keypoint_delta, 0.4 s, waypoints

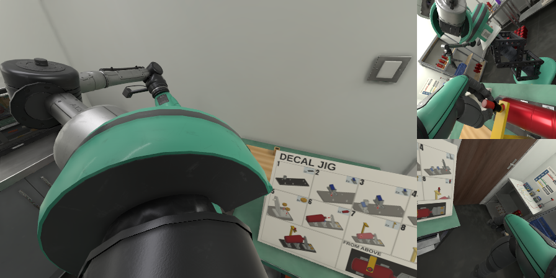R 410 350 -63, 0 100 0, 97 0 24, 96, tips 15 -12 123, 21 106 124, 4 106 125, -13 107 122, -28 104 102. L -133 312 487, 27 96 -6, -31 15 94, 8, tips 12 -34 123, 24 -58 126, 6 -56 126, -11 -43 56, -22 -42 51. Base. Head 76 34. Camera 586, -3 57 82, 100 4 0

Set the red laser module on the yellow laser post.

R500500500t500500500 L500500495503498492497500507t502487496i498509497m500506496r500500500l500500500 B500500500
